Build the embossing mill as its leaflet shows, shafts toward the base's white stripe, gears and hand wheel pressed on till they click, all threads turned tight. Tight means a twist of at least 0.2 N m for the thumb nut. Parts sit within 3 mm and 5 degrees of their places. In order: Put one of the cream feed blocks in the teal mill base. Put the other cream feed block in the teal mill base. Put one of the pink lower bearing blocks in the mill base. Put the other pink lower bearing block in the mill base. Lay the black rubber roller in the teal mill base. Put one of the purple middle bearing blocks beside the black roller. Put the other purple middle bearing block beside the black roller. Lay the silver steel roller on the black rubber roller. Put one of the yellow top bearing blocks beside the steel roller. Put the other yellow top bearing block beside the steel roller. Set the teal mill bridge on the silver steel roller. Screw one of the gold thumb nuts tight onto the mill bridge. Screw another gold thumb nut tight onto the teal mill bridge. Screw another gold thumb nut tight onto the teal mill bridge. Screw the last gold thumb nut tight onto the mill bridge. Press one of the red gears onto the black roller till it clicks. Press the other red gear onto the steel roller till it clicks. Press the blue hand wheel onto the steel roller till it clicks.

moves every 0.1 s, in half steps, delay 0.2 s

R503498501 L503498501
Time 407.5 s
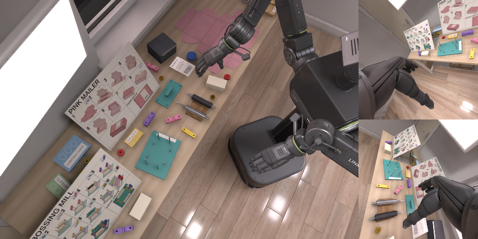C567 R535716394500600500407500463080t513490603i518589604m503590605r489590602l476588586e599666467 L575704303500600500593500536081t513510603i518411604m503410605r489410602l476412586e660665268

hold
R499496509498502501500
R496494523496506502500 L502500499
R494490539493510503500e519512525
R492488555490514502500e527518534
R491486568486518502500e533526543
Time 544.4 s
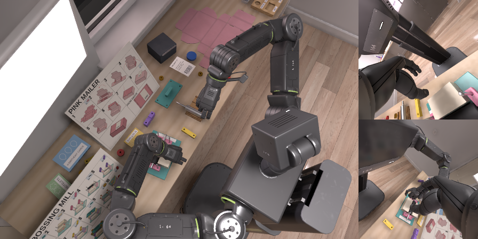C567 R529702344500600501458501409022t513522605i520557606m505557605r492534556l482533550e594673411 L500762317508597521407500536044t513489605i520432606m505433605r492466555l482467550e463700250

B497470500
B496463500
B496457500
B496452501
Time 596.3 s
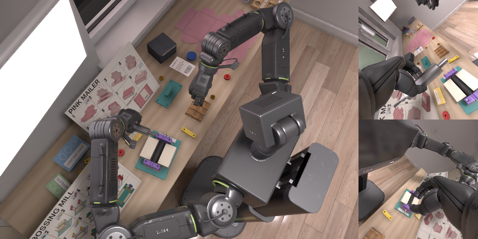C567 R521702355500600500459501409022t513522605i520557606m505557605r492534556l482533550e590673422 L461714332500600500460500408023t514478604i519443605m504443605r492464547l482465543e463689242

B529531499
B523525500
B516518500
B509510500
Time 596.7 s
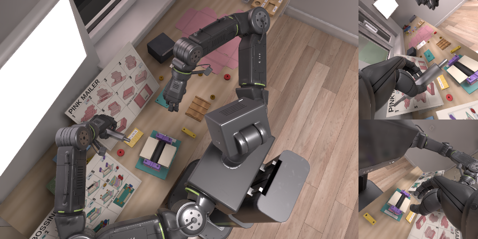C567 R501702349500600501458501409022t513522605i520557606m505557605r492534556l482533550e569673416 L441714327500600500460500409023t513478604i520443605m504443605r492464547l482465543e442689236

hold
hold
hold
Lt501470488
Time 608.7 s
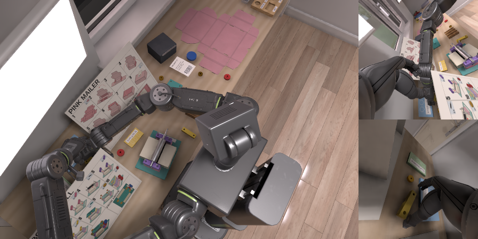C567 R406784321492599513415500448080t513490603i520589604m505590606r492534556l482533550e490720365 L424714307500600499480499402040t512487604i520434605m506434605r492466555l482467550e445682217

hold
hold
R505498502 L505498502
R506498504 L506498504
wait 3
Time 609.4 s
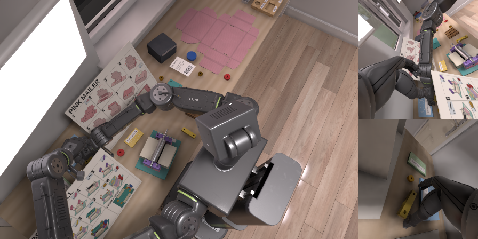C567 R406784322492599513415500448080t513490603i520589604m505590606r492534556l482533550e490720366 L424714307500600499481499402040t512487604i520434605m506434605r492466555l482467550e445682217

hold
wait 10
R502514499e503524492
R502528499498502501500e506542489
R502538499e507550484
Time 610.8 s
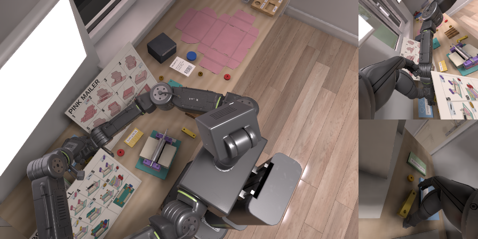C567 R406784322492599513415500448080t513490603i520589604m505590606r492534556l482533550e490720366 L425714307500600499480499402040t512487604i520434605m506434605r492466555l482467550e445682217

R504534500e505538487
R504522500501500502500e505526491
Re502510495
hold
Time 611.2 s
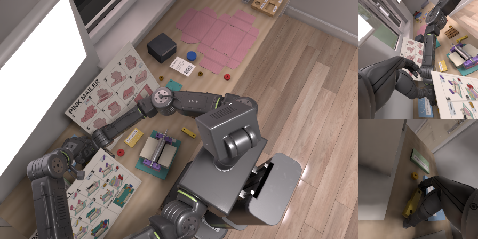C567 R406791321493599512414500449080t513490603i520589604m505590606r492534556l482533550e491727364 L424714307500600499481499402040t512487604i520434605m506434605r492466555l482467550e445682217

hold
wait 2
Rt500509502i500492502m500497500
Rt500510502i500491502m500495500
Rt500509501i500492501
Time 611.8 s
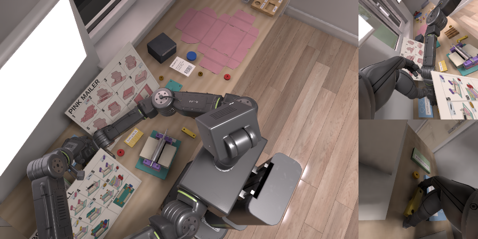C567 R406791321492599513414500448080t513490603i520589604m505590606r492534556l482533550e492728364 L424714307500600499480499402040t512487604i520434605m506434605r492466555l482467550e445682217

Rt500501500i500501500m500496500
Ri500501500m500496500
Rm500496500
Rm500496500
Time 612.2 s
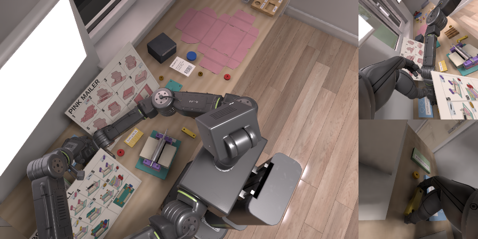C567 R406791321492599513414500448075t513496604i520584605m505584605r492534556l482533550e492728364 L424714307500600499480499402040t512487604i520434605m506434605r492466555l482467550e445682217

Rt500508501i500497501m500498500
Rt500518501i500493501m500495500r500500498l500500498
Rt501525501i499489502m500491500l501500498
Rm500489500r500500497
Rt501523500i499488501m500488500l501501498
Rr500500498
Rr500500498l500500498
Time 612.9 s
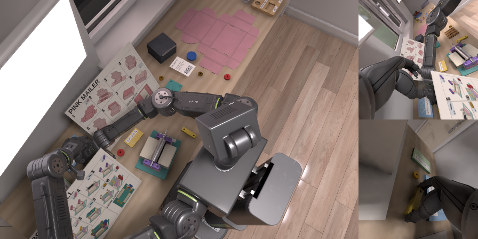C567 R406791321492599513414500448071t513499605i520583606m505583605r492533553l482533548e492728364 L424714307500600499480499402040t512487604i520434605m506434605r492466555l482467550e445682217

hold
Rt500523500r500500498l500500498
R503494501
R503476501r500500498l500501498e500498504
R503458501e499494509
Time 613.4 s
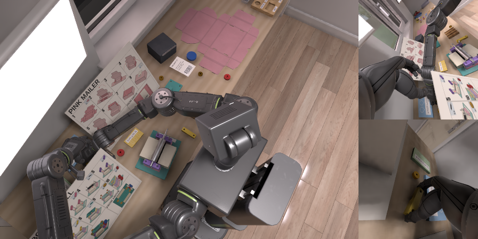C567 R406791321492599513414500448071t513499605i520582605m505582605r492533551l482533545e492728364 L424714307500600499480499402040t512487604i520434605m506434605r492466555l482467550e445682217

R504454498500492500500e502494510
R502464495497486499500r500501499l500501499
R501478493497480499500
R501486493497478499500
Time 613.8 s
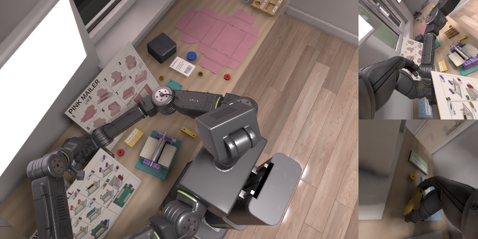C567 R406786322492599513415500448071t512499605i520582605m505582605r492533549l482534543e492727366 L424714307500600499480499402040t512487604i520434605m506434605r492466555l482467550e445682217

R503488492497478497500
R508486493496478495500r500501499
R514484492493478494500
R519482492493478492500
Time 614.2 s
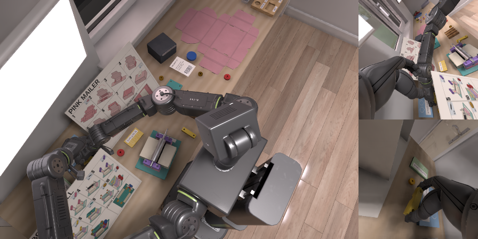C567 R406783320492599510422500437071t512499605i520582605m505582605r492534548l482535543e492727365 L424714307500600499480499402040t512487604i520434605m506434605r492466555l482467550e445682217

R521482494493480492500
R527480498493482492500r499501500
R545472510493484494500
R563462522496488495500
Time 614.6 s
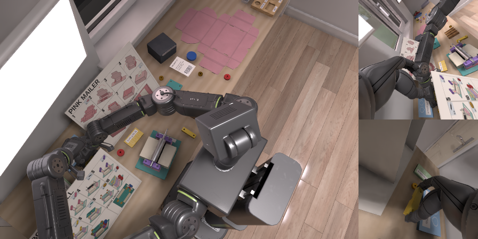C567 R408780319495600505431500427071t512499605i520582605m505582605r492535547l482535543e492727365 L425714307500600499481499402040t512487604i520434605m506434605r492466555l482467550e445682217

R576458534e534484590
R581456540e542478593
R587454553499504498500e551474598
R591450569499512498500
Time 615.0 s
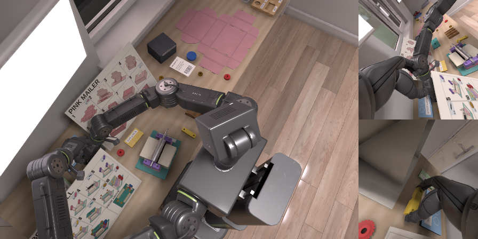C567 R417775321497600502437500422071t512499605i520582605m505582605r491536547l482535543e496726377 L424714307500600499480499402040t512487604i520434605m506434605r492466555l482467550e445682217

R594446591499522498500
R596442608499530498500
R596442619499534498500
R597442620499536498500e617462590
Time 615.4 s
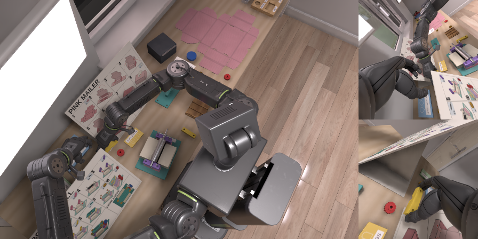C567 R432766332497600502433500426071t512499605i520582605m505582605r491536547l482535543e507721395 L424714307500600499480499402040t512487604i520434605m506434605r492466555l482467550e445682217

R597442620499536498500
R597442620498536496500
R594442619498536496500
R588446611501534497500
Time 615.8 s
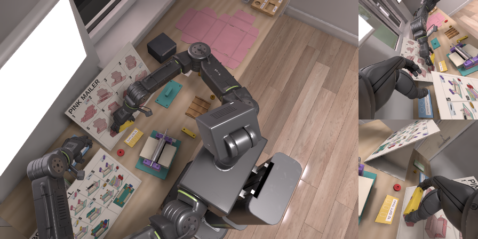C567 R449756353497600502419499442071t512499605i520582605m505582605r491536547l482535543e528715412 L425714307500600499480499402040t512487604i520434605m506434605r492466555l482467550e445682217

R574456591501528497500
R556466568501522497500
R531480539
hold
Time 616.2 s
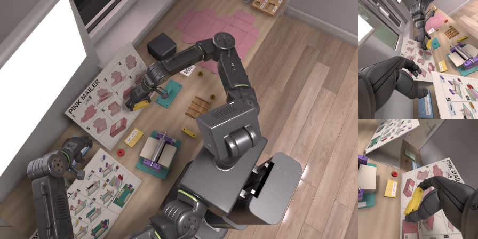C567 R465747373498600503409499459071t512499605i520582605m505582605r491536547l482535543e550710420 L425714308500600499480499402040t512487604i520434605m506434605r492466555l482467550e445682217

hold
R502498499
hold
hold
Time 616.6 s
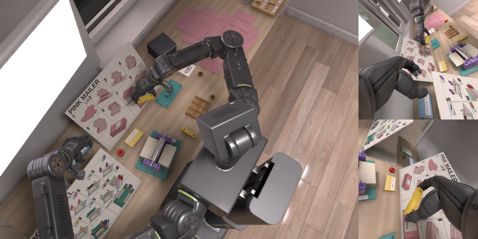C567 R468745378499600503407500464071t512499605i520582605m505582605r491536547l482535543e555709421 L425714308500600499480499402040t512487604i520434605m506434605r492466555l482467550e445682217

hold
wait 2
B499500499
B494504495
R501498497 B484509488
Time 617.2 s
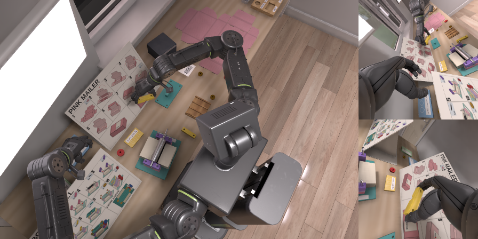C567 R468744378499600503407500464071t512499605i520582605m505582605r491536547l482535543e555709421 L425714308500600499480499402040t512487604i520434605m506434605r492466555l482467550e445682217

B473515481
B463521474
B455526467
B450530463
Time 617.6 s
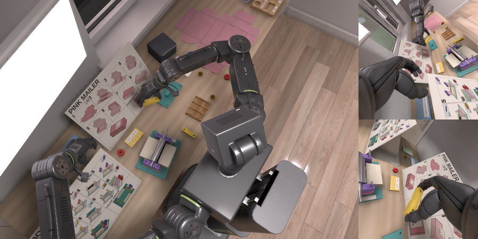C567 R476745373499600503405500468071t512499605i520582605m505582605r491536547l482535543e563709414 L430714305500600499476499403040t512487604i520434605m506434605r492466555l482467550e446682214

R499500498 B446532460
L497502499 B445533459
Rt501522500i500488502 B446533459
B449531462
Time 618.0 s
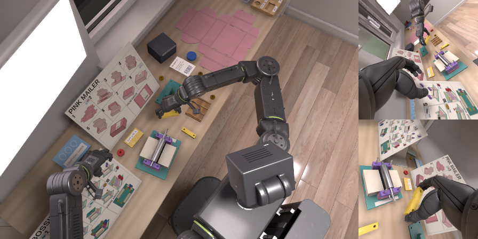C567 R498744357500600503402500480071t512499605i520582605m505582605r491536547l482535543e587709390 L444714295500600499465499406040t512487604i520434605m506434605r492466555l482467550e449682204

B453527466
B460523471
B470518477
B480512485
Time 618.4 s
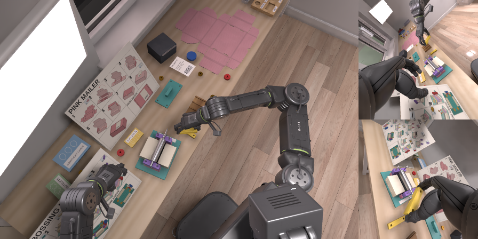C567 R516744340500600503400500490071t512499605i520582606m505582605r491536547l482535543e610709362 L456714284500600500455499411040t512487604i520434605m506434605r492466555l482467550e451682193

B490505493
hold
hold
hold
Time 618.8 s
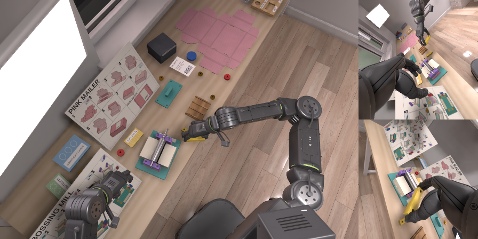C567 R522744333500600503400500494071t512499605i520582606m505582605r491536547l482535543e618709349 L460714280500600500452500412040t512487604i520434605m506434605r492466555l482467550e452682189

hold
hold
hold
hold
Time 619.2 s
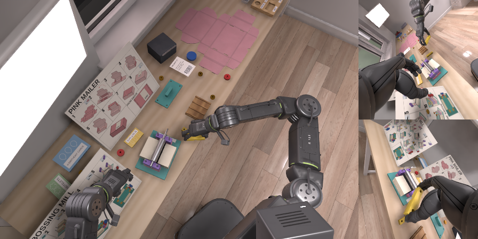C567 R522744334500600503400500494071t512499605i520582606m505582605r491536547l482535543e618709349 L460714280500600499452499412040t512487604i520434605m506434605r492466555l482467550e452682188

hold
hold
hold
R474508504503510501500t502522500i499487501
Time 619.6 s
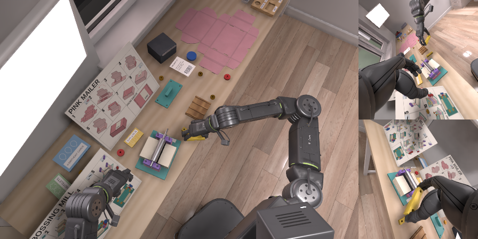C567 R522745334500600503400500494071t512499605i520582606m505582605r491536547l482535543e618709349 L460714281500600499452499412040t512487604i520434605m506434605r492466555l482467550e452682188

R443518513506522500500
R404532524510536498500
R378540530513546499500
R365546534515552500500
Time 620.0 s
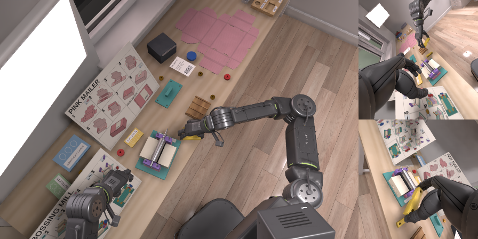C567 R516747336501600505400501502071t513498605i520582605m505582605r491536547l482535543e614710350 L460714280499600499452499412040t512487604i520434605m506434605r492466555l482467550e452682188

R368548530515550500500
R403552522513538501500
R444554512510522503500e432520482
R478540505e470514491
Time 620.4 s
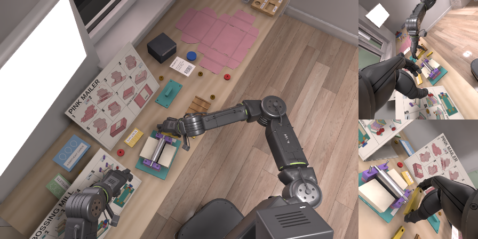C567 R493755342505599511405502531071t513498605i520582605m505582605r491536547l482535543e590713349 L460714280500600499452499412040t512487604i520434605m506434605r492466555l482467550e452682188

R494518502503504503500
hold
hold
hold
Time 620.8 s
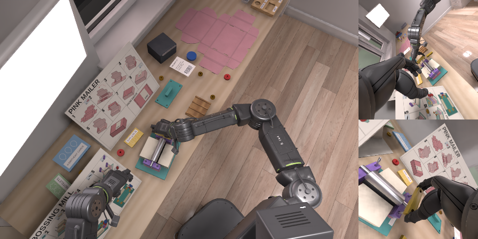C567 R488761343505599514407500537071t513498605i520582605m505582605r491536547l482535543e581716347 L460714280500600499452499412040t512487604i520434605m506434605r492466555l482467550e452682188

hold
hold
hold
R503498501
Rt500522500i500488502
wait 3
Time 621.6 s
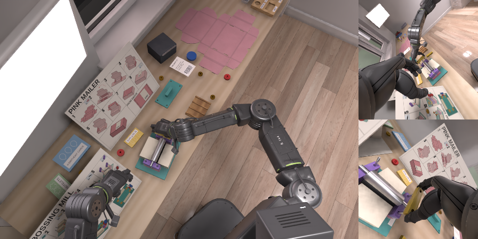C567 R488761343505599514407499538071t513498605i520582606m505582605r491536547l482535543e581716347 L460714280500600499452499412040t512487604i520434605m506434605r492466555l482467550e452682188

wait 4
R504500500
R504506500498502501500
R504510500
R504512500
R504512500
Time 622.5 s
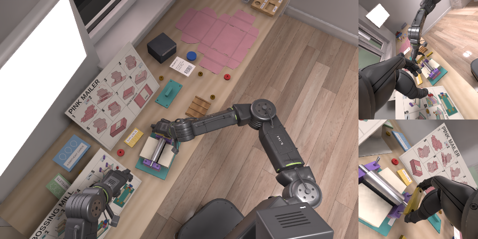C567 R489762343505599514407499538071t513498605i520582606m505582605r491536547l482535543e582716347 L460714280500600499452499412040t512487604i520434605m506434605r492466555l482467550e452682188

R504514498
R502514499
R502512499
R502512499
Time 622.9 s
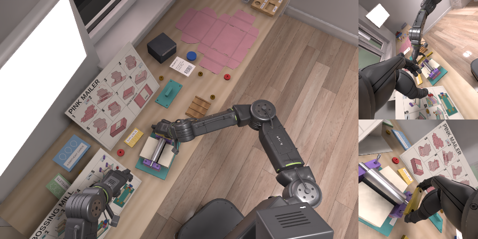C567 R489764344505599513408500538071t513498605i520582606m505582605r491536547l482535543e582717347 L460714280500600499452499412040t512487604i520434605m506434605r492466555l482467550e452682188

R503512501
R503512501
R504512500
R504512498
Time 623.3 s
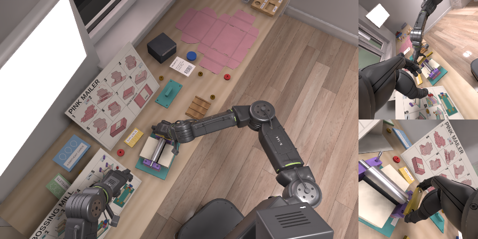C567 R489767344505599513408500538071t513498605i520582606m505582605r491536547l482535543e582719347 L460714280500600499452499412040t512487604i520434605m506434605r492466555l482467550e452682188

R504514498
R502514499
R502512499
R502512499
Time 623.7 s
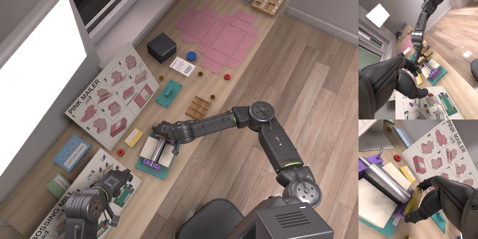C567 R489769344505599513408500538071t513498605i521582606m505582605r491536547l482535543e582720347 L460714280500600499452499412040t512487604i520434605m506434605r492466555l482467550e452682188

R502512499
hold
R502504499
hold
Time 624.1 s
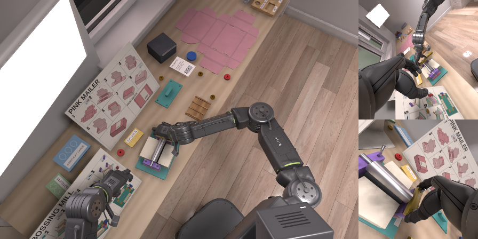C567 R489772344505599513408500538071t513498605i521582606m505582605r491536547l482535543e582722346 L460714280500600499452499412040t512487604i520434605m506434605r492466555l482467550e452682188

hold
Rt500513501i499493501m500493500
Rt500502500i500499500m500499500
Rt500499500i500501500m500501500
Rt500499500i500501500m500501500
Rt500499500i500502500m500502500
Rt500498500i500502500m500503500
Rt500494499i500504499m500505500r500500501l500499502
